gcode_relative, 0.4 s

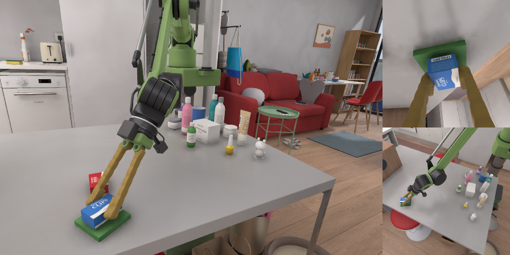R 629 926 39, 56 33 -76, -52 85 0, 39. Camera 646 1315 328, -44 -84 -32, -89 45 5

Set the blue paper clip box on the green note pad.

G91 G1 X0.4 Y-0.3 Z-5.2 A0.0 B0.0 C0.0 S34.2
